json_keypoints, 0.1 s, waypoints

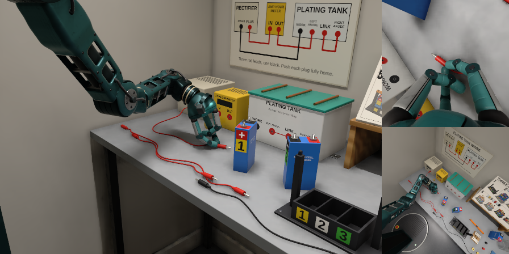R 569 -15 18, 13 -45 -88, -24 85 -47, 15, tips 0 29 107, 8 4 150, -7 4 149. Base. Camera -183 -644 437, 67 66 -35, 70 -71 0
{"arm": {"points": [553.4, 39.6, 123.8, 572.8, -29.5, 26.1, 564.5, -0.2, 9.8], "thumb": [0.0, 29.3, 106.9], "index": [7.6, 4.4, 149.6], "middle": [-7.4, 4.3, 149.5]}, "base": [0.0, 0.0, 0.000]}

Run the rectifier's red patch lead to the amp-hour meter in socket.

{"arm": {"points": [552.9, 40.5, 124.7, 570.9, -22.3, 23.6, 566.1, -5.4, 14.1], "thumb": [0.0, 29.4, 105.8], "index": [0.5, 0.0, 145.3], "middle": [-0.4, 1.3, 145.5]}, "base": [0.5, 0.0, 0.000]}
